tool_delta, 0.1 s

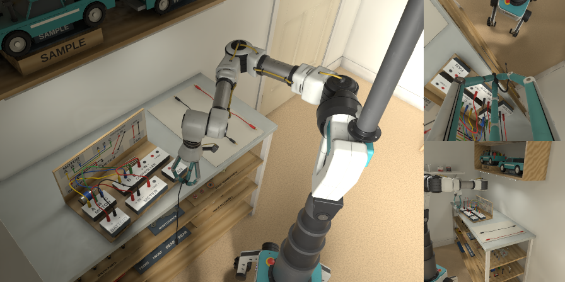R -40 1139 855, -9 100 -1, -34 -4 -94, 6, tips 0 -7 199, 10 6 199, -8 6 199. Base. Camera 2107, 3 73 68, 100 -4 0

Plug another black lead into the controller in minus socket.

R442470518491497497494t501510496i481491492m515493494 B500500500
